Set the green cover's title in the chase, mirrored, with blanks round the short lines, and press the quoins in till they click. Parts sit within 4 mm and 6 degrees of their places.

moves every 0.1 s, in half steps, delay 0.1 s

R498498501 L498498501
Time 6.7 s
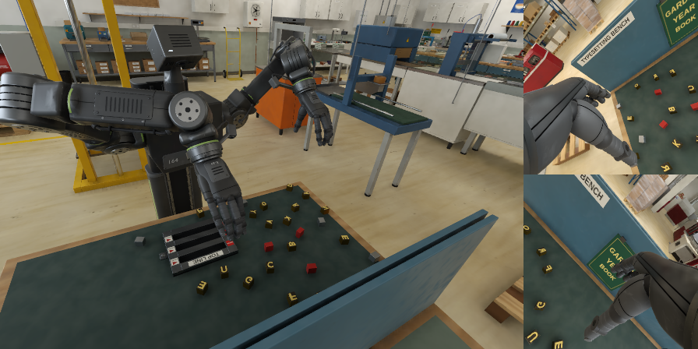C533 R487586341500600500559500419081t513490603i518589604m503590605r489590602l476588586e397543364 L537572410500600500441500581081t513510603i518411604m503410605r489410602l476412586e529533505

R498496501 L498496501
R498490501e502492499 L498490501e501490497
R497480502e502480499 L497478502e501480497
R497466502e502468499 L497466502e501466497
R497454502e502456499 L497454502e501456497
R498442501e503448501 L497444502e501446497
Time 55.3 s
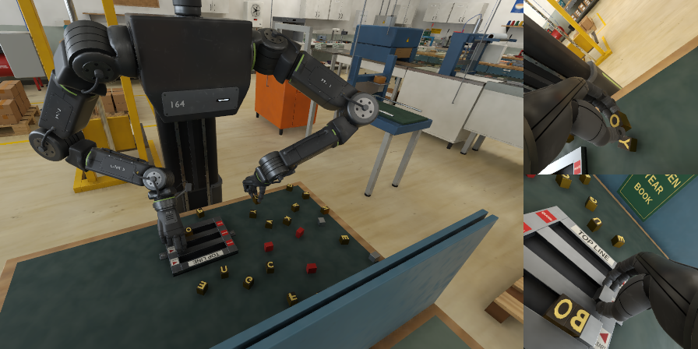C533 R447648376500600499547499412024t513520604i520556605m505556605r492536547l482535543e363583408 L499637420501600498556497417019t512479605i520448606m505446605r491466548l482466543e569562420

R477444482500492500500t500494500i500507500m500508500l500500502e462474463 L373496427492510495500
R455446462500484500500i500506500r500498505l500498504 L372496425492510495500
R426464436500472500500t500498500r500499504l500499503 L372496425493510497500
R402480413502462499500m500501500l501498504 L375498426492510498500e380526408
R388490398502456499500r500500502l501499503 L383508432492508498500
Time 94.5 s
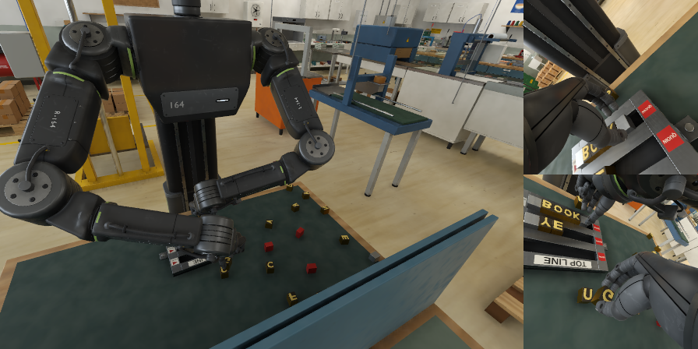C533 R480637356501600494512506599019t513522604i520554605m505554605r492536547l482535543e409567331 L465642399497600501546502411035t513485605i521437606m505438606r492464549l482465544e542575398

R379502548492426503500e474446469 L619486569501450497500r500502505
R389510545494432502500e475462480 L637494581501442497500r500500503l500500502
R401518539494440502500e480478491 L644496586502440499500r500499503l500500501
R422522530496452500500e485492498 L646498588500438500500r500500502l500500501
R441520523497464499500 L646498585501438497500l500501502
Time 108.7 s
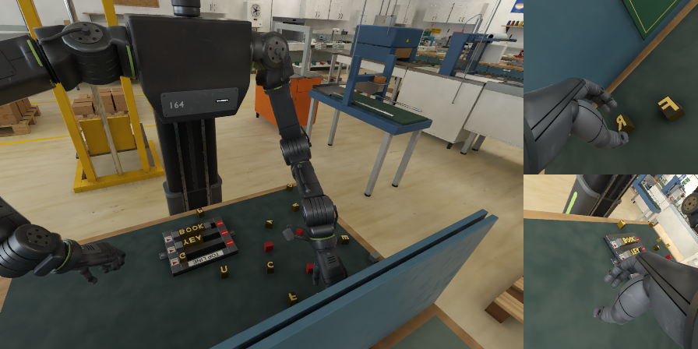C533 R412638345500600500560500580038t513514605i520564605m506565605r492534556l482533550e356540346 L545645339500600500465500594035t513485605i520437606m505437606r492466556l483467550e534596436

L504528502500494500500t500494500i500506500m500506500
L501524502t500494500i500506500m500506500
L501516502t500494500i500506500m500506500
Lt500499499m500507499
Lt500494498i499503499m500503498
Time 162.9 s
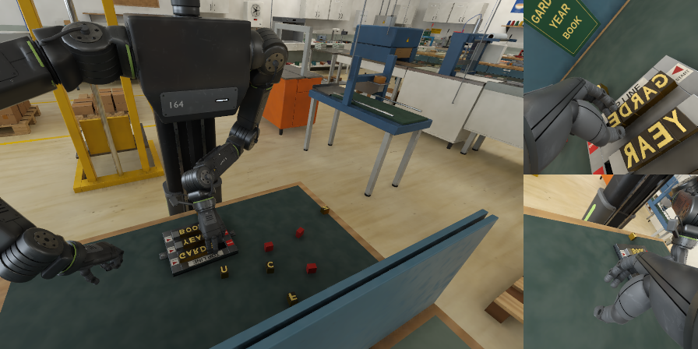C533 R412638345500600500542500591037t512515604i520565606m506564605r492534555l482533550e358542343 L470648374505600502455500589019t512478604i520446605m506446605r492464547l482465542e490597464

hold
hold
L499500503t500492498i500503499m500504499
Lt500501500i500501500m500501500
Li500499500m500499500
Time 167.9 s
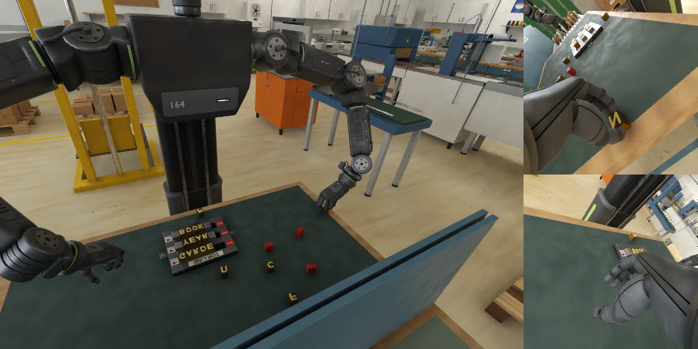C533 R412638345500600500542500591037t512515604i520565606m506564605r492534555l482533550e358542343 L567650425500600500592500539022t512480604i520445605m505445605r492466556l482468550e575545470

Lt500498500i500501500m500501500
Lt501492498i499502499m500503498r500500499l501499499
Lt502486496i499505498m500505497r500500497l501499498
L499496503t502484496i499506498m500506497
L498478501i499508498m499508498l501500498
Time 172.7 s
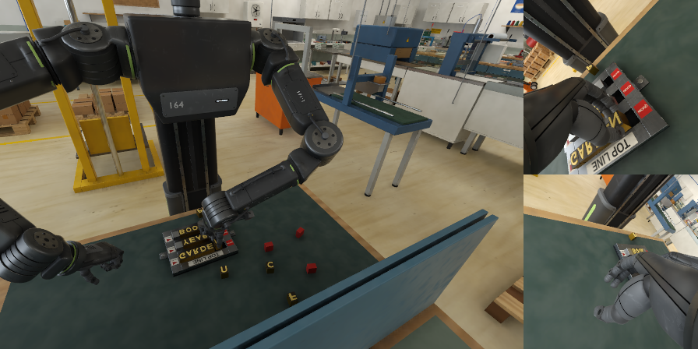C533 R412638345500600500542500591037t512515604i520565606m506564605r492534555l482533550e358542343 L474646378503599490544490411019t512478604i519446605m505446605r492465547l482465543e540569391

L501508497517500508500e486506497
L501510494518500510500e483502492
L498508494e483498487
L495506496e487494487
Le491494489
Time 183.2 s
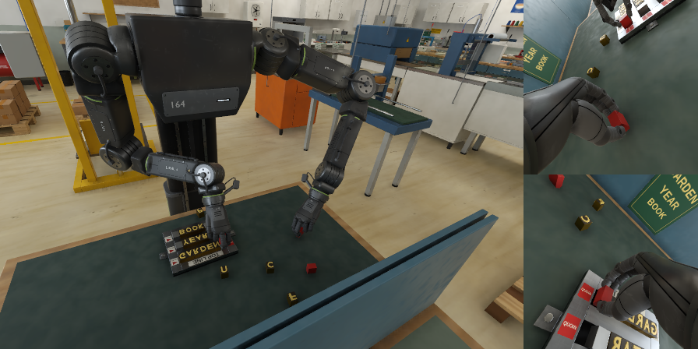C533 R479646379498600501535502406019t512523604i521553605m506555605r491536547l482535542e397596420 L540646394500600500567500575019t513478605i520446605m505447605r492467552l483467547e578548455

R496504505 L496474500
Li499507498m500508497r500500498l500500498
R498502501499498498500
hold
Lr499499498l500499499
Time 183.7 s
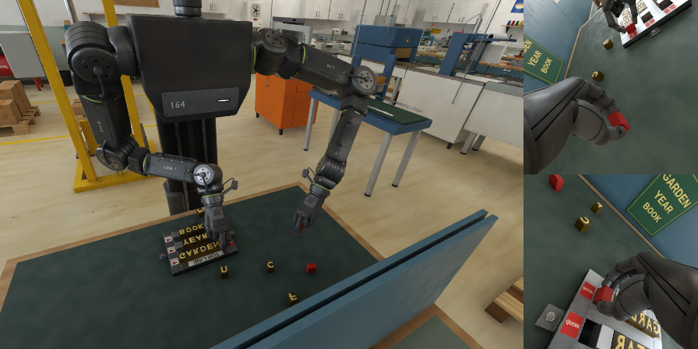C533 R479646379501600498536498407019t512523604i521553605m506555605r491536547l482535542e395596419 L540643394500600500567500575019t513478605i519446605m505447605r492467549l482467545e579546457

R497500502500500500500
hold
Rt502512497i498493498m499495498 L498494501
Rt500504499i499498499m500498499 L498472501r500499499l500499499
R497500499t500499500i500501500m500501500 L497452499
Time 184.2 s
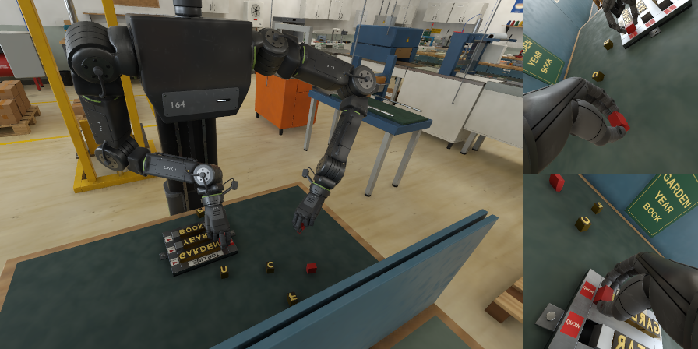C533 R479647379501600498536498407020t512522604i520554605m506556605r491536547l482535542e396596419 L540642394500600500567500575019t513478605i519446605m505447605r491466548l482466544e579546457

Rt500498500m500501500 L496454500
Rt500498500i501502500m500502500
Rt500498500i500502500m500503500
R498496501t500495500i500507500m500506500r500499501l500499501
R498476501t500494500i499508500m500506500r500498503l501498502 L496498500
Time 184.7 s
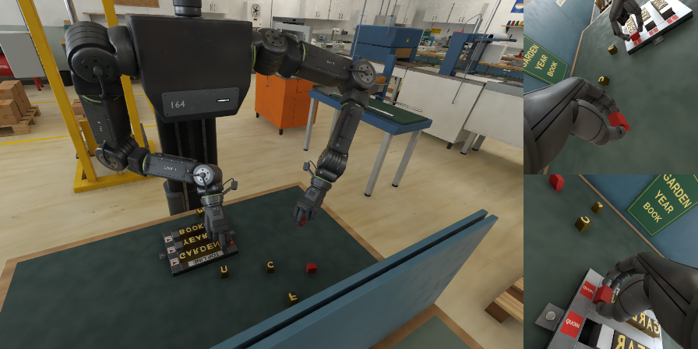C533 R478647379501600498536498407027t512519604i521558605m506560605r491536547l482535543e396596419 L539637394500600500567500575019t513478605i519446605m505447605r492465547l482465543e579543460

R502456499500498500500r500499505l500499503
R518454495500488500500r500499504l501498504 L494498502502498499500
R542466488500474500500l500499505 L493498500
R572482478500456500500r500500502 L493498500
R595494471500440500500 L493498500500496500500
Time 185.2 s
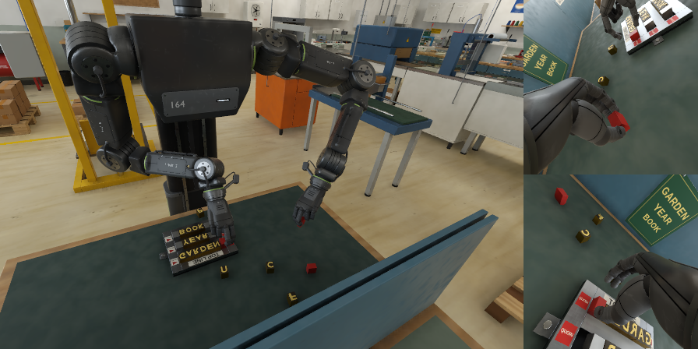C533 R484640378501600498546498411037t512514604i520564605m506564605r491534552l482533548e399598416 L539637395500600500566499575019t513478605i519446605m505447605r492465547l482465543e579543460

R611498465500430500500r500500502e564528391 L490498499
R618498463502426499500l501500501 L488498500500496500500
R621496463502424499500r500500502 L484498501500494500500
R621496463502424499500 L482500502500492500500
R621496463502424499500 L478500502502490499500
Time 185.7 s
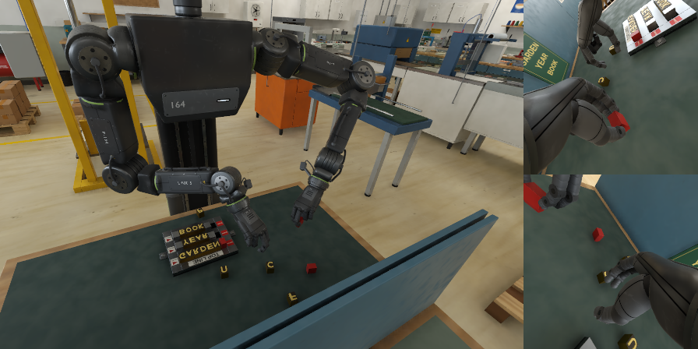C533 R507640371500600499582499443037t512514604i520564605m506564605r491534555l482533550e413602394 L537637395500600500563500577019t513478605i519446605m505447605r492465547l482465543e579544460

R621496463502424499500 L472498504502488499500
R623496462502424499500 L463498505502484499500
R621498463502424499500e614444378 L456498505502480499500
R612506467502430499500e614428381 L444498505502474499500
R597514469502440499500e608420394 L429498504502468499500
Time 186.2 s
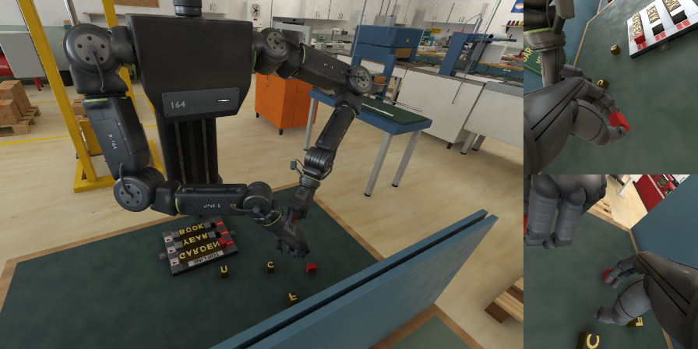C533 R532641364500600500600500492037t512514604i520564605m506564605r491534555l482533550e434594371 L530637395501600502554498584019t513478605i519446605m505447605r492465547l482465543e577548462

R572518471502454499500e591424419 L404498506502456496500
R552516477499468498500e574436446 L384498507502444496500
R530510483499480498500 L369496507502436496500
L364494506503430498500e414632495
L362492507504430500500
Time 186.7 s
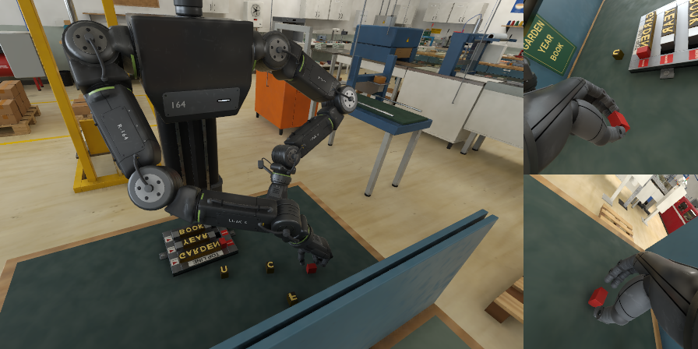C533 R542644360500600500599500515037t512514604i520564605m506564605r491534555l482533550e447583360 L508637397501600506522494597019t513478605i519446605m505447605r492465547l482465543e567567464

R499498498 L362494507504430500500
L362494507504432500500e328632519
L362496507506434501500e267614570
L376504510507438500500e245578591
L391514515509444499500e258540585
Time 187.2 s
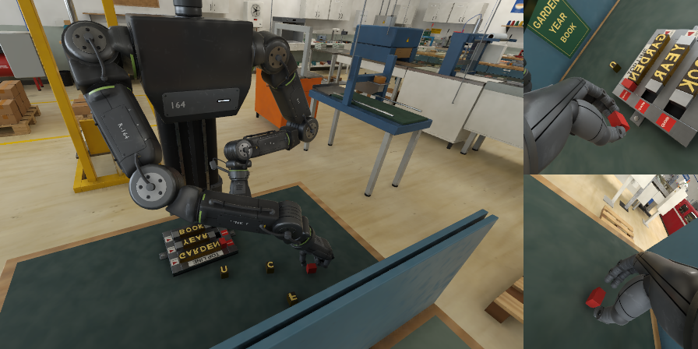C533 R543644360500600500599500515037t512514604i520564605m506564605r491534555l482533550e448583359 L481637398496600509477491597019t513478605i519446605m505447605r492465547l482465543e531592471

L414518514506456498500e306510559
L434518508504468500500e355496540
L460514504502480499500e408492523
hold
hold
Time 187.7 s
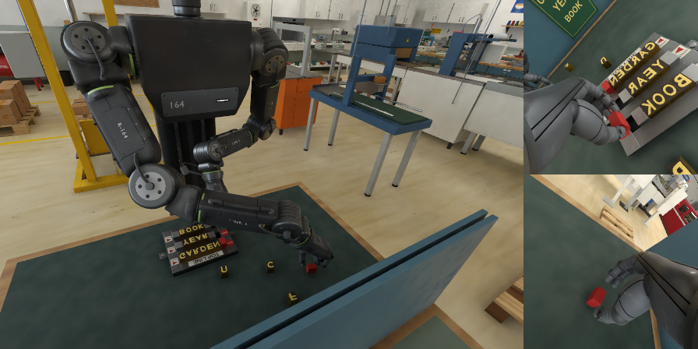C533 R542644360500600500599500515037t512514604i520564605m506564605r491534555l482533550e448583359 L469640399495599511456488589019t513478605i519446605m505447605r492465547l482465543e503593479

Lt500484495m500507497r500499500
hold
hold
R498512504500502500500t500505500i500495500m500496500e503496498 L499504498500506500500e500498500
R499524506500504500500e508494497 L501510497502510499500e498498501
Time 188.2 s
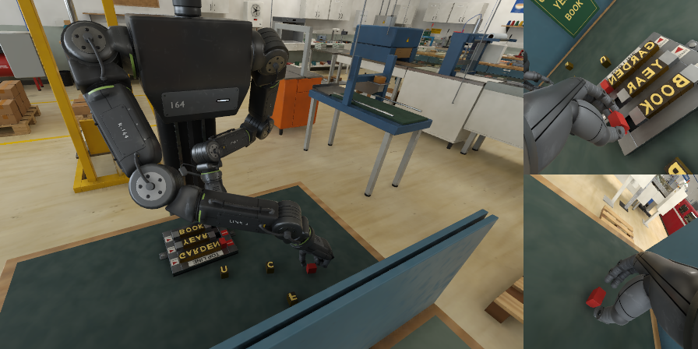C533 R542644360500600500599500515036t512515604i520564605m506563605r491534555l482533550e448583359 L469640399495599511456488589019t512478604i519446605m505446606r492464547l482465543e503593480

R499528506i500494500m500496500e510492496 L502518499e493496504
R498526504500504500500t500504500i500494500m500496500e508492497 L498520501e488496507
Rt500504500i500494500m500496500 L494518499e481494507
Ri500494500m500496500 L489512498e474494507
Rt500504500i500499499m500496500 L489508498e474494507
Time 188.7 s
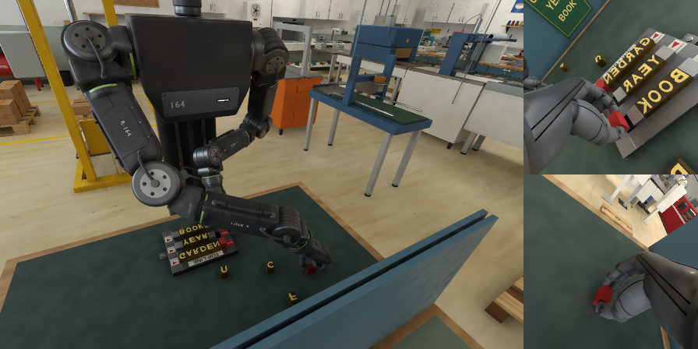C533 R543649361500600500599500513022t512521604i520555606m506557605r491534555l482533550e449582359 L469644399495599512459487590019t512478604i519446605m505446606r492464547l482465543e500592480

R498500501t500499500m500496500e503494493 L493506500e477494508
Rt501502500i499497500m499499500e504492491 L499506498e484496505
Rt501508498i499493499m499497499r500500499l500500499 L502504499499500498500t502485496
Rt502515496i499491498m499495497r500500497l500500498e502490489 L500506500492500495500
R498496501t501516496m500494498 L498506504487500494500
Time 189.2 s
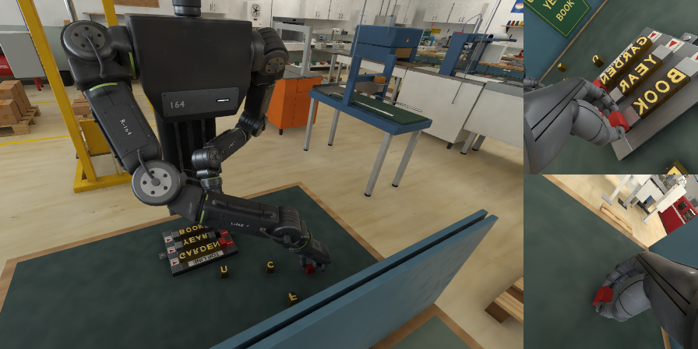C533 R543649361500600500599500513020t512521604i520553605m505555605r491534554l482533549e450580358 L469645398496599511459489591019t513478604i519446605m505446606r492464547l482465543e497591481

R498478501i499491498m500494498l501500498e497482473 L495508508483500492500
R498460501r500500498l501501498e495476463 L496506509482500490500
R498460501r500500498e495478465 L495506508486500492500
Rt502515496i498491497r500500498l500500498 L496506505
hold
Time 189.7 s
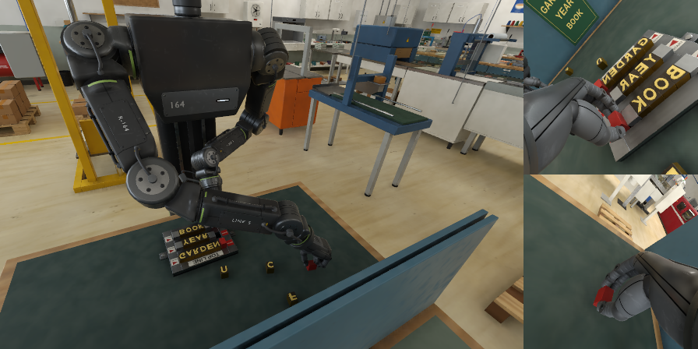C533 R543644361500600500599500513019t512522604i520553606m505555605r492534551l483533546e449577352 L468646399501600501459500591019t513478604i519446605m505446605r492464547l482465543e498590484

Rr500500498l500500498
hold
hold
Rr500501498l500501499
R498494501 Lt501488497i500505498m500505498
R498472501 L498500501t500496499i500502499m500502499
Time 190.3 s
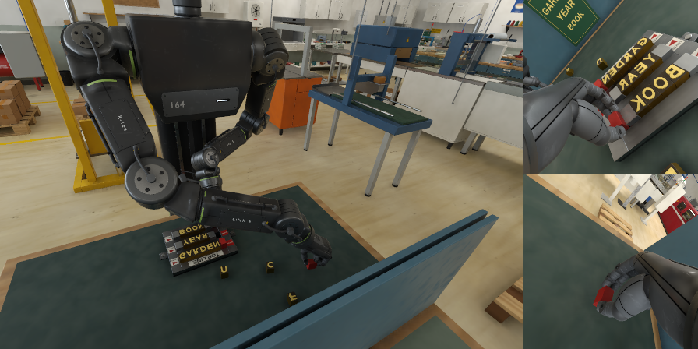C533 R543643361500600500599500513019t512522604i520553606m505555605r492534548l482534544e449577352 L468647399501600500459500591019t513478604i519446605m505446605r492464547l482465543e498590484

R497452502 L498502501t500501500i500499500m500499500
R497454502r500501499l500501499 Lt500501500m500499500
Lt500502500i500498500m500498500
R497486502500502500500 Lt500502500i500497500m500497500
R495494503 L498496501t500505500i500494500m500493500r500501501l500501501
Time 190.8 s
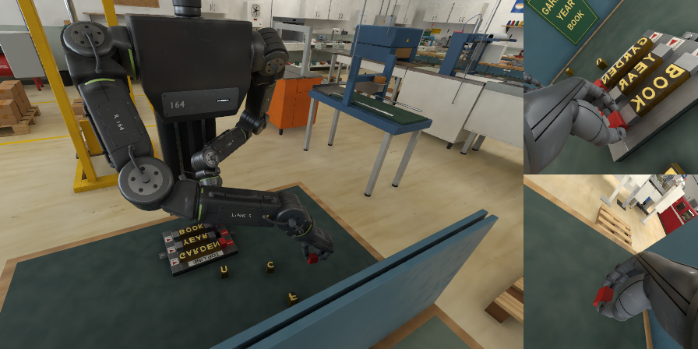C533 R542637361500600500599500513019t512522604i520553606m505555605r492535547l482535543e448575349 L468647399501600500459500591024t513480605i520444605m505444606r492464547l482465543e498590484

R493496504500502500500 L498474501t500507500i500492500m500492500r500502503l500500502
R493498504500502500500 L501454502500502500500t500504500r500501505l500501503
R492498505500504500500 L522448500500508500500r500501504l501502503
R489498505500504500500 L548456501500516500500l501501504
R487498506500506500500 L584472501500528500500r500500502l500500503
